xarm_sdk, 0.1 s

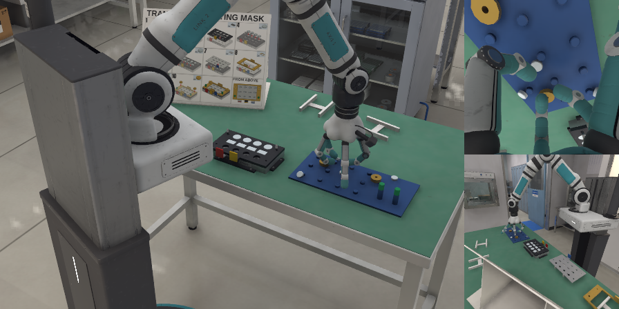R 536 -167 42, 0 0 -100, -48 87 1, 31, tips 0 -24 133, 112 -37 130, 14 19 133, -14 19 133, -111 -36 131. Base. Camera -474 -977 919, 52 65 -56, 78 -63 -1
arm.set_servo_cartesian([535.9, -167.4, 42.5, 179.7, 0.0, -151.0])
arm.set_gripper_position(167)
arm.move_thumb(0.0, -23.6, 132.9)
arm.move_index(112.4, -36.7, 129.6)
arm.move_middle(13.8, 19.1, 133.1)
arm.move_ring(-13.6, 18.9, 133.3)
arm.move_little(-110.6, -36.2, 131.2)
base.move(0.0, 0.0, 0.0)

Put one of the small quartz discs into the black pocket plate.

arm.set_servo_cartesian([541.4, -176.4, 31.4, 179.9, 0.4, -150.4])
arm.move_thumb(0.0, -23.2, 133.1)
arm.move_index(111.8, -35.9, 130.6)
arm.move_middle(13.8, 19.2, 133.1)
arm.move_ring(-13.6, 18.9, 132.3)
arm.move_little(-113.6, -37.0, 128.3)
